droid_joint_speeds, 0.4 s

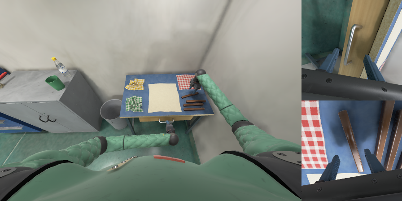R joints 27 38 -25 82 44 -95 -88, 792 -463 877, -1 1 -100, -98 -21 1, 60. L joints 24 13 -89 99 -27 -86 1, 483 -176 769, 77 0 -64, 64 -1 77, 60. Torso joints 905. Base. Camera 134 -11 1655, 58 -3 -81, -5 -100 0

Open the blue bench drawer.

[0.00, -0.01, 0.01, 0.00, -0.01, -0.01, 0.00, 0.45, 0.00, 0.00, 0.00, 0.00, 0.00, 0.00, 0.00, 0.46, 0.000, 0.000, 0.000, 0.003]
